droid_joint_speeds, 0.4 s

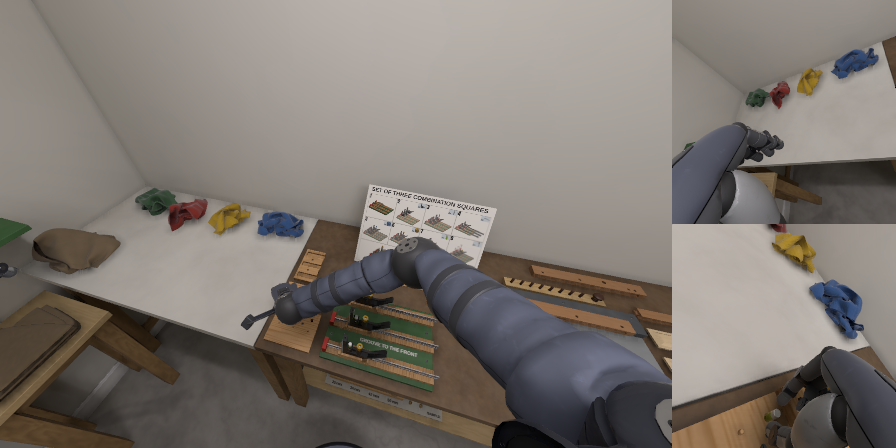R joints 67 5 -118 73 23 -52 100, 548 51 26, 6 1 -100, 98 18 7, 9, tips 15 30 124, 15 64 126, 6 43 74, -10 41 66, -22 39 59. L joints 103 97 -68 133 91 -87 37, 372 371 479, 0 0 -100, -100 0 0, 96, tips 15 12 123, 21 -106 124, 4 -106 125, -13 -107 122, -28 -104 102. Torso joints 890. Base. Camera 131 -19 746, 72 -18 -68, -24 -97 0

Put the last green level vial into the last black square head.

[-0.02, -0.01, 0.00, -0.03, -0.01, 0.01, 0.00, 0.91, 0.000, 0.000, 0.000, 0.000, 0.000, 0.000, 0.000, 0.000, 0.000, 0.000, 0.000, 0.000, 0.000, 0.000, 0.000, 0.00, 0.00, 0.00, 0.00, 0.00, 0.00, -0.01, 0.00, 0.000, 0.000, 0.000, 0.000, 0.000, 0.000, 0.000, 0.000, 0.000, 0.000, 0.000, 0.000, 0.000, 0.000, 0.000, 0.000, 0.000, 0.000, 0.000]
